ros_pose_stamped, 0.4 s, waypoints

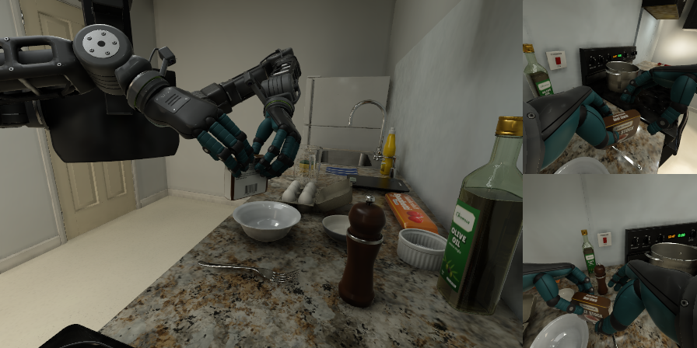R 520 141 215, -10 60 -79, 97 23 6, 69, tips 15 5 125, 21 89 126, 4 89 125, -13 90 122. L 505 201 191, 6 -62 -78, -100 -7 -3, 19, tips 16 -31 124, 21 -66 125, 4 -64 125, -12 -62 121. Base. Camera 890 -20 293, -83 50 -26, 51 86 2
right_pose: {position: {x: 0.5200, y: 0.1409, z: 0.2153}, orientation: {x: -0.580, y: -0.748, z: -0.221, w: 0.236}}
right_gripper: {position: 0.0690}
right_thumb: {thumb_x: 0.0150, thumb_y: 0.0049, thumb_z: 0.1245}
right_index: {index_x: 0.0212, index_y: 0.0888, index_z: 0.1255}
right_middle: {middle_x: 0.0037, middle_y: 0.0890, middle_z: 0.1253}
right_ring: {ring_x: -0.0125, ring_y: 0.0896, ring_z: 0.1219}
left_pose: {position: {x: 0.5051, y: 0.2014, z: 0.1914}, orientation: {x: 0.686, y: -0.648, z: 0.250, w: 0.216}}
left_gripper: {position: 0.0190}
left_thumb: {thumb_x: 0.0157, thumb_y: -0.0308, thumb_z: 0.1239}
left_index: {index_x: 0.0207, index_y: -0.0658, index_z: 0.1252}
left_middle: {middle_x: 0.0038, middle_y: -0.0637, middle_z: 0.1251}
left_ring: {ring_x: -0.0121, ring_y: -0.0618, ring_z: 0.1214}
base: {forward: 0.0000, left: 0.0000, turn_left: 0.000}

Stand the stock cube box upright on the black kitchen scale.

right_pose: {position: {x: 0.5167, y: 0.0729, z: 0.2521}, orientation: {x: -0.577, y: -0.750, z: -0.221, w: 0.237}}
right_gripper: {position: 0.0697}
right_thumb: {thumb_x: 0.0151, thumb_y: 0.0047, thumb_z: 0.1244}
right_index: {index_x: 0.0212, index_y: 0.0890, index_z: 0.1255}
right_middle: {middle_x: 0.0037, middle_y: 0.0894, middle_z: 0.1253}
right_ring: {ring_x: -0.0125, ring_y: 0.0899, ring_z: 0.1219}
left_pose: {position: {x: 0.4986, y: 0.2250, z: 0.1914}, orientation: {x: 0.700, y: -0.632, z: 0.256, w: 0.210}}
left_gripper: {position: 0.0040}
left_thumb: {thumb_x: 0.0163, thumb_y: -0.0458, thumb_z: 0.1189}
left_index: {index_x: 0.0202, index_y: -0.0569, index_z: 0.1230}
left_middle: {middle_x: 0.0039, middle_y: -0.0579, middle_z: 0.1231}
left_ring: {ring_x: -0.0119, ring_y: -0.0599, ring_z: 0.1209}
base: {forward: -0.0001, left: 0.0001, turn_left: 0.000}
